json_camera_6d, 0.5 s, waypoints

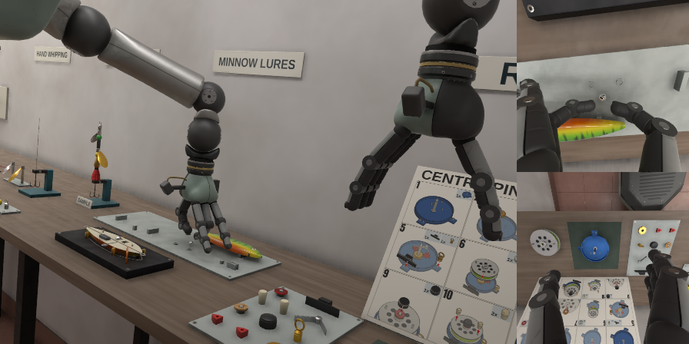R 187 43 508, -13 98 13, -82 -18 55, 126, tips 0 -75 145, 23 74 147, 0 74 147, -23 74 147. L -150 146 1001, -13 98 13, -65 -19 74, 20, tips 0 20 129, 23 -95 135, 0 -18 131, -23 -103 129. Base. Camera 324, 13 -98 -13
{"right": {"position": [0.187, 0.043, 0.508], "rotation": [-0.563, 0.035, -0.826, -0.816, -0.182, 0.549], "gripper": 0.126, "thumb": [0.000, -0.075, 0.145], "index": [0.023, 0.074, 0.147], "middle": [0.000, 0.074, 0.147], "ring": [-0.023, 0.074, 0.147]}, "left": {"position": [-0.150, 0.146, 1.001], "rotation": [-0.749, -0.012, -0.663, -0.649, -0.187, 0.737], "gripper": 0.020, "thumb": [0.000, 0.020, 0.129], "index": [0.023, -0.095, 0.135], "middle": [0.000, -0.018, 0.131], "ring": [-0.023, -0.103, 0.129]}, "base": [0.000, 0.000, 0.000]}

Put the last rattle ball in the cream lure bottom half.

{"right": {"position": [0.188, 0.044, 0.508], "rotation": [-0.563, 0.035, -0.825, -0.816, -0.182, 0.549], "gripper": 0.126, "thumb": [0.000, -0.075, 0.145], "index": [0.023, 0.074, 0.147], "middle": [0.000, 0.074, 0.147], "ring": [-0.023, 0.074, 0.147]}, "left": {"position": [-0.151, 0.168, 1.003], "rotation": [-0.749, -0.013, -0.663, -0.649, -0.187, 0.737], "gripper": 0.020, "thumb": [0.000, 0.020, 0.129], "index": [0.023, -0.100, 0.131], "middle": [0.000, -0.018, 0.131], "ring": [-0.023, -0.103, 0.129]}, "base": [0.000, 0.000, 0.000]}
